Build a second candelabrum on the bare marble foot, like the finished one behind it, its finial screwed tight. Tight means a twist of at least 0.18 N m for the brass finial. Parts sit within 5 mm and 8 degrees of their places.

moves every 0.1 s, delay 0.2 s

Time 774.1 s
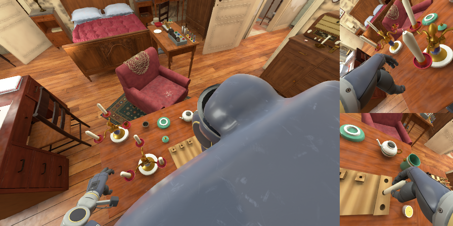C558 R568688323492599486489513598012t515533624i523560625m506561625r490543556l478541551e545622237 L427670252500600500525500403065t515494624i524413626m506413625r490460566l478461560e497621189 E455557

R456476503502493499500t502518494i499491497e516483483
R452478503502493499500t502519493m500491496e522481486
R450479504502493500500i498490497e512489493
R450480504502492500500t501516494i498491497m500492496
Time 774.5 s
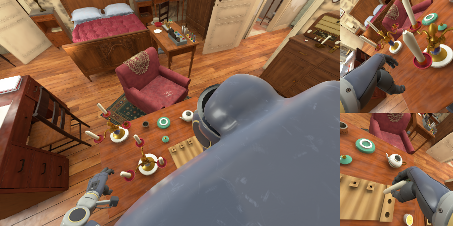C558 R550677324495599488479510597012t515534624i524560625m506561625r490543556l478541551e550615230 L427670252500600500525500403065t515494624i524413626m506413625r490460566l478461560e497621189 E455557

R450481504502492500500t502518494i498490497m500491496
R449482504502493500500i498490496
R449482504502493499500t501517495i499491497m500492497
R449483504502492499500t501514496i499493498m500493498
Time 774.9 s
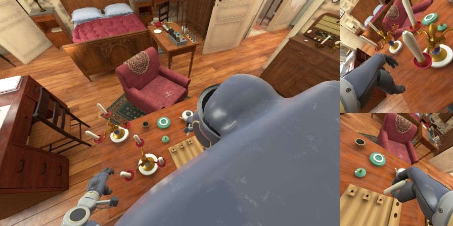C558 R528669326497600491468507594012t515533624i523560625m506560625r490543556l478541551e550615230 L427670252500600500525500403065t515494624i524413626m506413625r490460566l478461560e497621189 E455557

R450483504502492500500t501516495i499492497m500492497
R450484503502493500500t501513496i498494498m500493497
R449484503502493500500
R449484504502492500500
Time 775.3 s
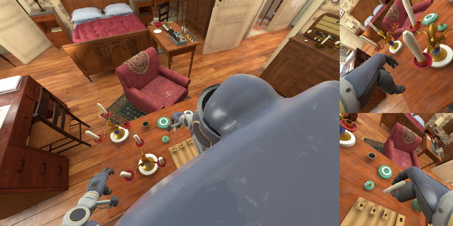C558 R505662328499600494457505590012t515533624i524560625m507561625r490543556l478541551e549622238 L427670252500600500525500403065t515494624i524413626m506413625r490460566l478461560e497621189 E455557

R449485504502492500500
R449486504502493500500
R449486504502493500500
R449486503502492501500
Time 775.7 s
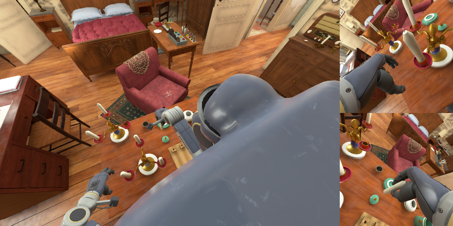C558 R482655330500600497447503585012t515533624i523560625m507561625r490543556l478541551e545630255 L427670252500600500525500403065t515494624i524413626m506413625r490460566l478461560e497621189 E455557

R448486503502492501500
R448487503501493500500
R449488504501493500500t502514495i499493497
R450490504500493501500t502515495m499492497
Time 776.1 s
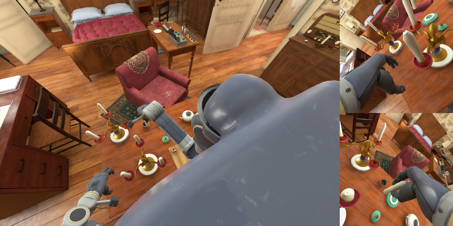C558 R459649332500600500438501578012t515533624i523560625m507561625r490543556l478541551e533635275 L427670252500600500525500403065t515494624i524413626m506413625r490460566l478461560e498621189 E455557

R452492503500493501500t502517494i499491497m499491496
R457494502500493501500t502519493
R464497502500494501500m500491496
R473502502500496501500
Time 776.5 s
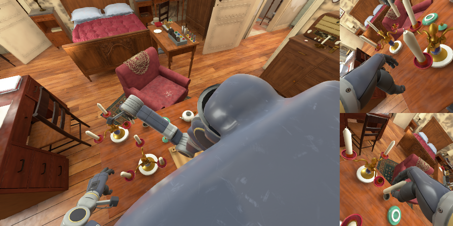C558 R438646333500600500430501571012t515533624i524560625m506560625r490543556l478541551e519633290 L427670252500600500525500403065t515494624i524413626m506413625r490460566l478461560e498621189 E455557

R481507500500497501500i498490496
R490509500t502517494i498491497
R498510499t501512496i499494498m500493497
R501506499501500500500
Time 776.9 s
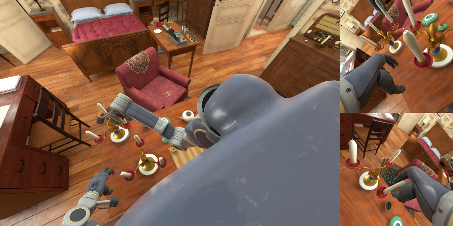C558 R428648334500600499426500568012t515533624i523560625m506561625r490543556l478541551e514631294 L427670251500600500525500403065t515494624i524413626m506413625r490460566l478461560e498621189 E455557

hold
hold
hold
hold
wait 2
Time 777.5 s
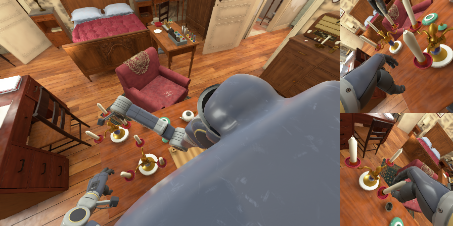C558 R428650334500600500426500568012t515533624i524560625m506561625r490543556l478541551e515632293 L427670251500600500525500403065t515494624i524413626m506413625r490460566l478461560e498621189 E455557

hold
hold
R502500499
hold
R501499499
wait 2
R502500499501500502500
R503501499501500504500
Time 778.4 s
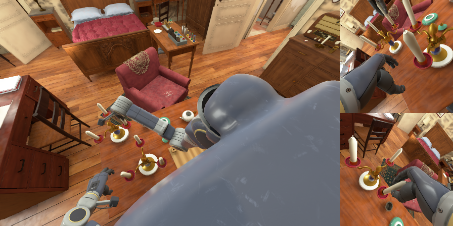C558 R428650334500600500426500568012t515533624i524560625m506561625r490543556l478541551e515632293 L427670251500600500525500403065t515494624i524413626m506413625r490460566l478461560e498621189 E455557

R504502498501500504500
R504502498502500504500
R503503499
R501504499
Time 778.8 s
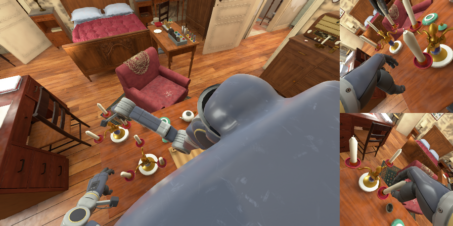C558 R429651334494600502427494568012t515533624i524560625m506561625r490543556l478541551e519633290 L427670251500600500525500403065t515494624i524413626m506413625r490460566l478461560e498621189 E455557

R500505500
R500505499
hold
R501500499
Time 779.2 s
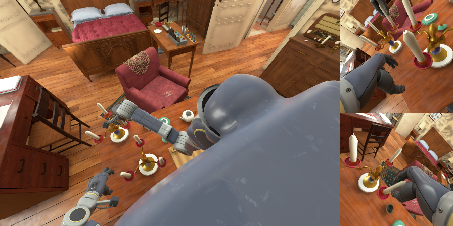C558 R429653334494600503427494568012t515533624i524560625m506561625r490543556l478541551e520633289 L427670252500600500525500403065t515494624i524413626m506413625r490460566l478461560e498621189 E455557

hold
hold
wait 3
R501503499t502516495i498492497m499492496
R501507499t503522492i498489496m499489495
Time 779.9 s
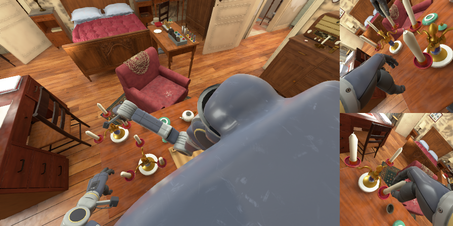C558 R429654334494600503427494568012t515533624i524560625m506561625r490543556l478541551e520633289 L427670252500600500525500403065t515494624i524413626m506413625r490460566l478461560e498621189 E455557

R501509499t504525490i498488495m499488494
R500511499t504528488i498486495m500486494
R500513499t504531486i497485494m500485493
R501514499t504532485i497484493m499484492
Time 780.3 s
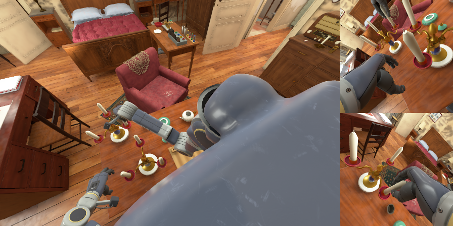C558 R429656334493600503427493568011t515534624i524559625m506560624r490543556l478541551e520634288 L427670252500600500525500403065t515494624i524413626m506413625r490460566l478461560e497621189 E455557

R501512499
R501510499
Ri496485494m501483492
hold
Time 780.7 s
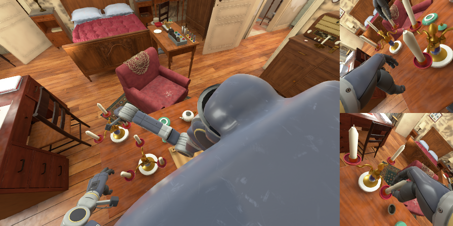C558 R429659334493600503427493568009t515535623i525558624m504560624r490543556l478541551e521634288 L427670252500600500525500403065t515494624i524413626m506413625r490460566l478461560e497621189 E455557

hold
hold
hold
R500507498
R500508498
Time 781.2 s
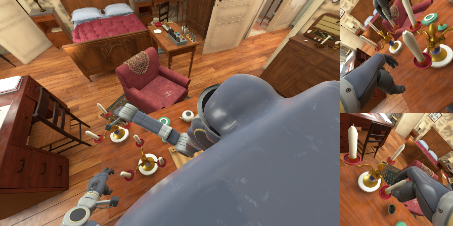C558 R429659335493600504427492568010t516535623i525558624m508561625r490543556l478541551e521634288 L427670252500600500525500403065t515494624i524413626m506413625r490460566l478461560e497621189 E455557

R501509498
R501510498
hold
hold
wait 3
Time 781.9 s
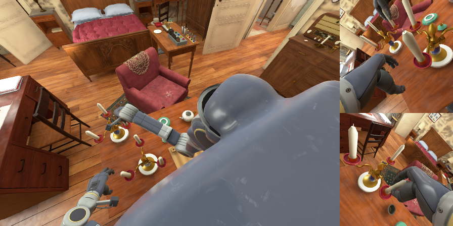C558 R428659335492600504427492568010t516535623i525558624m508561625r490543556l478541551e521634288 L427670252500600500525500403065t515494624i524413626m506413625r490460566l478461560e497621189 E455557

R500505498t501516494i498492497m499491496
R500500498t500499500i500499500m500499500
R500500498t500498500i500501500m500501500
Rt500498500i500503500m500503500
Rt500498500i500504500m501504500
Rt500493500i500509500m500508500r500499502l500499502
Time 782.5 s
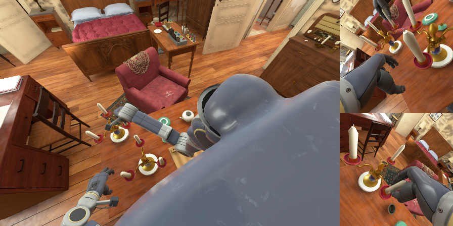C558 R429659334494600503427493568014t516532624i525559625m507562625r490543556l478541551e521634287 L427670252500600500525500403065t515494624i524413626m506413625r490460566l478461560e498621189 E455557

R501499499i499508501m499507500r500496504l501497503
Rt499495501m499504500r500499505l501498505
Rr500499503l500499503
R501499500i499501500r500501504l500500502
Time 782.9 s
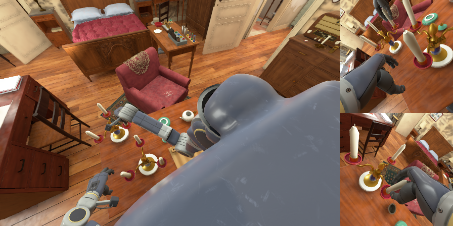C558 R429659334494600503427493568029t516525624i525568625m507570625r490541559l479539554e521634287 L427670252500600500525500403065t515494624i524413626m506413625r490460566l478461560e498621189 E455557

R501499500l500500502
Rr500501503
Rr500500502l501500502
Rl501500502
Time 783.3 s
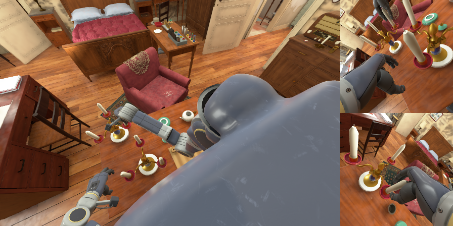C558 R429659334494600503427494568031t515524625i524570626m507570625r490541563l478539557e521634287 L427670252500600500525500403065t515494624i524413626m506413625r490460566l478461560e498621189 E455557

R500495499r500499501
R500488499r500499501
R500479500499500499500
R501471500499500498500
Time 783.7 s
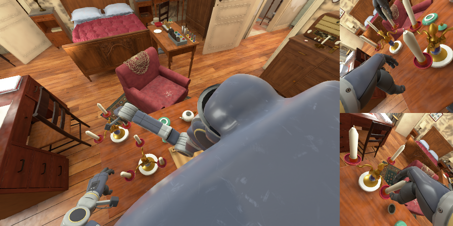C558 R429657334494600503427493568031t515524625i524570626m507570625r490541565l479539559e520633288 L427670252500600500525500403065t515494624i524413626m506413625r490460566l478461560e498621189 E455557

R501466499t500492500i500508500m499507500
R500464499500500499500t500483500i500516500m499516500
R504468501499500498500t500477500i500523500m500522500
R512477504
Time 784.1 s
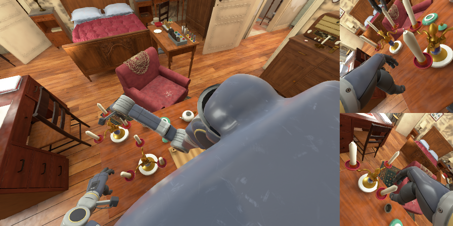C558 R429643334496600502427496568046t515517625i524578626m506578625r490540566l479539559e515631293 L427670252500600500525500403065t515494624i524413626m506413625r490460566l478461560e498621189 E455557

R521490508499501498500
R530502511
R537511514500501499500
R541517516500501499500
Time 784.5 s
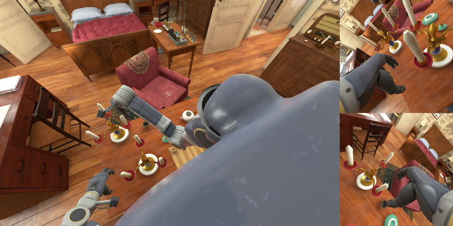C558 R438637337498600500427499568079t515500625i524594626m507594625r490540566l479539559e516632294 L427670251500600500525500403065t515494624i524413626m506413625r490460566l478461560e498621189 E455557

R542520516499501499500
R542521516500502499500
R539519514
R534516512500501500500
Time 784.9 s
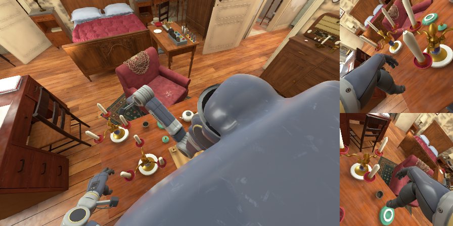C558 R456646345500600500429500570080t515500625i524594626m507594625r490540566l479539559e526634284 L427670251500600500525500403065t515494624i524413626m506413625r490460566l478461560e498621189 E455557

R528512510
R522509508
R514505505
R506502501500501499500
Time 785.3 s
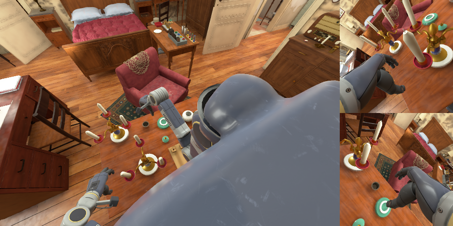C558 R468652350499600500429500571080t515500625i524594626m507594625r490540566l479539559e530635278 L427670252500600500525500403065t515494624i524413626m506413625r490460566l478461560e497621189 E455557

hold
hold
hold
hold
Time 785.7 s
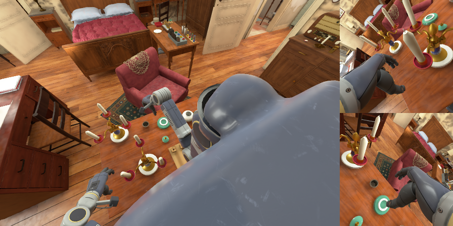C558 R470652351500600500430500571080t515500625i524594626m507594625r490540566l479539559e530635277 L427670252500600500525500403065t515494624i524413626m506413625r490460566l478461560e498621189 E455557

hold
R500500498
hold
hold
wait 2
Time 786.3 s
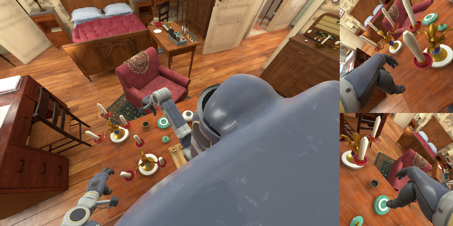C558 R470653350500600500430500571080t515500625i524594626m507594625r490540566l479539559e530635277 L427670252500600500525500403065t515494624i524413626m506413625r490460566l478461560e498621189 E455557

hold
hold
hold
hold
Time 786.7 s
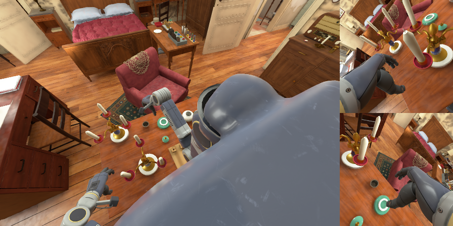C558 R470653350500600500430500571080t515500625i524594626m507594625r490540566l479539559e530635277 L427670252500600500525500403065t515494624i524413626m506413625r490460566l478461560e498621189 E455557

hold
hold
hold
hold
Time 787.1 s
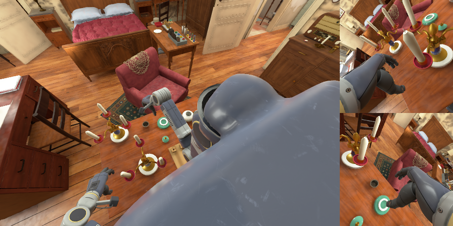C558 R470653350500600500430500571080t515500625i524594626m507594625r490540566l479539559e530635277 L427670252500600500525500403065t515494624i524413626m506413625r490460566l478461560e498621189 E455557

done
